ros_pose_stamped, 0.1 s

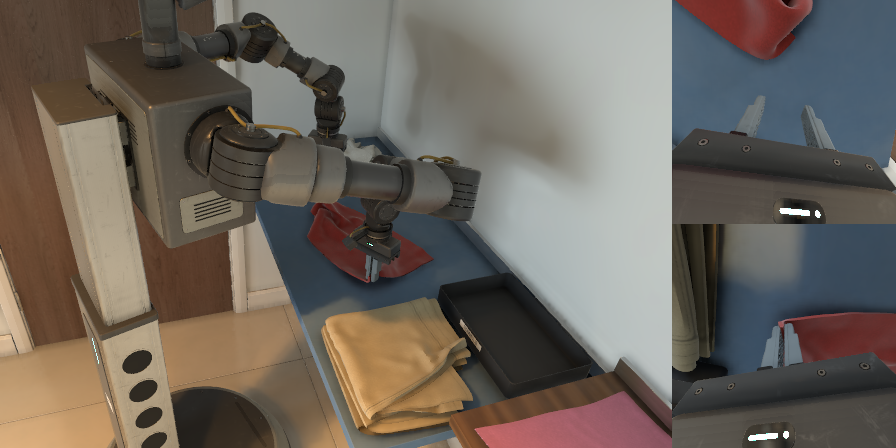R 450 -171 52, 0 0 -100, -27 96 0, 4. L 612 274 92, 0 0 -100, -64 77 0, 51. Base. Camera -284 -974 924, 50 66 -56, 82 -58 5
right_pose: {position: {x: 0.4495, y: -0.1708, z: 0.0523}, orientation: {x: -0.135, y: 0.991, z: 0.001, w: 0.001}}
right_gripper: {position: 0.0042}
left_pose: {position: {x: 0.6122, y: 0.2736, z: 0.0922}, orientation: {x: 0.341, y: -0.940, z: -0.002, w: 0.001}}
left_gripper: {position: 0.0514}
base: {forward: 0.0000, left: 0.0000, turn_left: 0.000}

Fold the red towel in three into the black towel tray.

right_pose: {position: {x: 0.4506, y: -0.1698, z: 0.0521}, orientation: {x: -0.136, y: 0.991, z: 0.001, w: 0.001}}
right_gripper: {position: 0.0000}
left_pose: {position: {x: 0.6137, y: 0.2700, z: 0.0919}, orientation: {x: 0.339, y: -0.941, z: -0.002, w: 0.001}}
base: {forward: 0.0000, left: 0.0000, turn_left: -0.006}
